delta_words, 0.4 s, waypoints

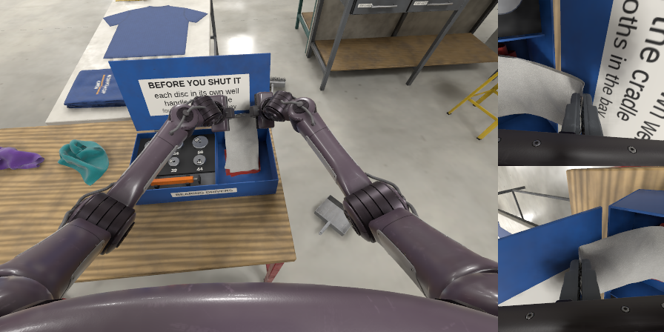R 18 582 614, -33 71 62, 7 67 -74, 2. L -73 583 605, 21 71 67, -7 -67 74, 2. Base. Head 0 56. Camera 749, 0 83 55, 100 0 0

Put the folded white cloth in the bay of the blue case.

R right 6 down 95 near 75 tipnear 27 tipright 2 L right 6 down 95 near 76 tipnear 27 tipright 2 open 1
